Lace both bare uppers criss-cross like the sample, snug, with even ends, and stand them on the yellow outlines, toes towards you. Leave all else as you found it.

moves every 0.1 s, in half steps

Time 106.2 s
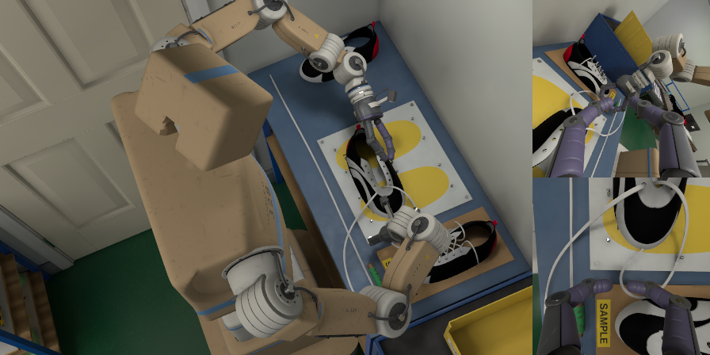C565 R529904389491597524593500537017t500481630i500515630e517833323 L528863426535530411454423456021t500519646i500481647e457804497

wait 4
L499496497
hold
hold
R498500499 L498498496
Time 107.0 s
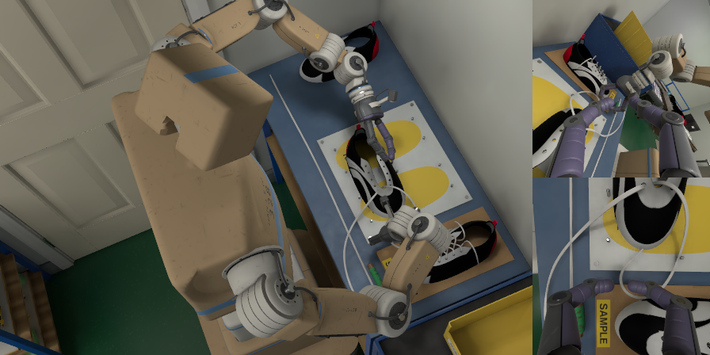C565 R529904389491597524593500537017t500483630i500516631e517833323 L528863426535530411454423456021t500519646i500482647e457804497

R497522498e503496502
R497542498e502498501
R499544497
R499534497
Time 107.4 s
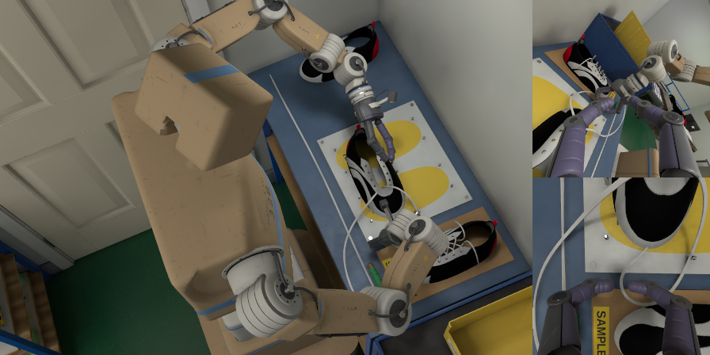C565 R529911389491597524593500537017t500483630i500516631e517833323 L528863425535530411454423456021t500519646i500482647e457804497

R497520498
R497510498
hold
hold
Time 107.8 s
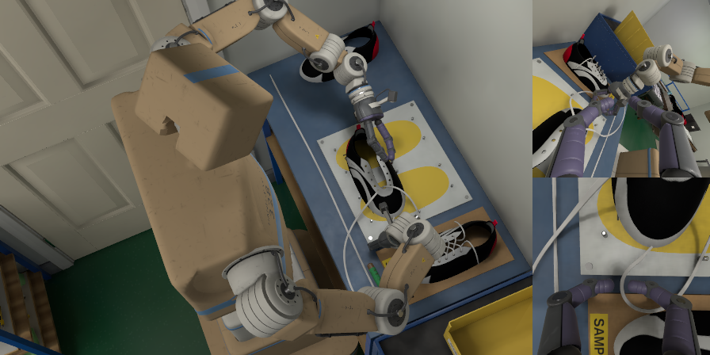C565 R529915389491597524593500537017t500483630i500516631e516834323 L528863425535530411454423456021t500519646i500482647e457804497

hold
R499498497
R499500497
hold
R498500499
R498500499
